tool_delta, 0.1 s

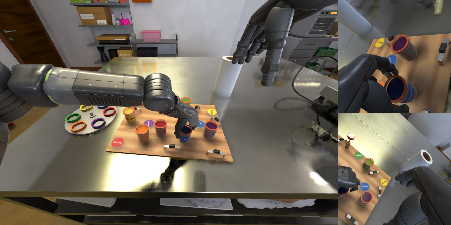R 168 88 249, 0 100 0, 0 0 100, 96, tips 15 -12 123, 21 106 124, 4 106 125, -13 107 122, -28 104 102. L 61 345 301, -1 100 -1, -77 -1 -64, 60, tips 15 -9 125, 24 -84 125, 6 -85 125, -10 -40 66, -21 -40 60. Base. Head 0 30. Camera 415, 0 65 76, 100 0 0

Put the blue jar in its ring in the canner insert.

R500500500500500500500 L500500500500500500481t500488500i500511500m500511500r500500500l500500500 E500499
